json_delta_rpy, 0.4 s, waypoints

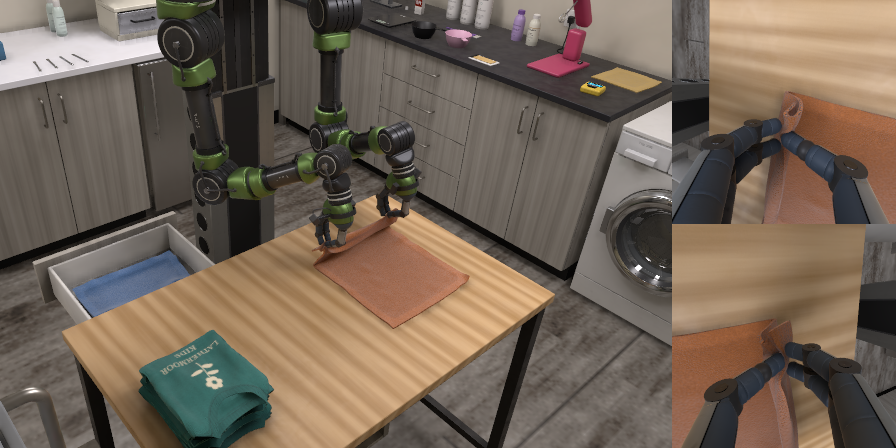R 397 -47 901, -31 0 -95, -95 1 31, 0, tips 0 -7 145, 12 9 147, -12 9 147. L 398 178 902, -31 0 -95, 94 11 -31, 0, tips 0 6 142, 12 -11 146, -12 -10 145. Base. Camera 1386 -947 1851, -61 57 -56, 66 75 5

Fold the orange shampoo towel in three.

{"right": {"position": {"x": 35.7, "y": 0.1, "z": -23.6}, "rotation": {"roll": -0.1, "pitch": 3.5, "yaw": -0.1}, "thumb": {"thumb_x": 0.0, "thumb_y": 31.0, "thumb_z": -20.3}, "index": {"index_x": 0.0, "index_y": -26.2, "index_z": -14.1}, "middle": {"middle_x": 0.0, "middle_y": -25.3, "middle_z": -14.1}}, "left": {"position": {"x": 35.0, "y": 0.1, "z": -23.7}, "rotation": {"roll": 0.4, "pitch": 3.5, "yaw": 0.3}, "thumb": {"thumb_x": 0.0, "thumb_y": -12.5, "thumb_z": -6.0}, "index": {"index_x": 0.0, "index_y": 14.4, "index_z": -6.4}, "middle": {"middle_x": 0.0, "middle_y": 12.2, "middle_z": -5.4}}, "base": {"forward": -0.1, "left": 0.0, "turn_left": 0.0}}
